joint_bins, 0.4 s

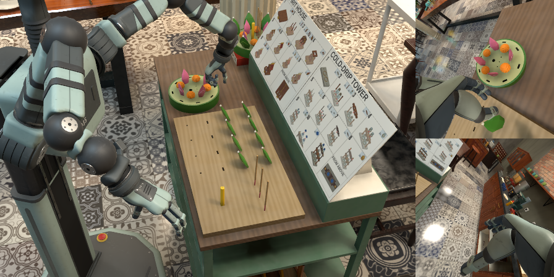R joints 155 -19 -61 119 -61 -15 -7, 444 -330 438, 0 0 -100, 100 0 0, 81, tips 13 -10 103, 18 89 104, 3 90 105, -11 90 102. L joints 124 51 5 77 55 -38 111, 376 543 149, 33 5 -94, 94 9 33, 24, tips 13 -21 105, 20 -57 106, 6 -58 105, -8 -34 55. Torso joints 792. Base. Camera 695 -876 1214, -19 71 -68, 97 24 -2

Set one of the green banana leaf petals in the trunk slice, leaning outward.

128 128 128 128 128 128 128 255 128 128 128 128 128 128 128 128 128 128 128 128 85 111 172 89 120 111 193 75 128 128 128 128 128 128 128 128 128 128 128 128 128 128 128 128
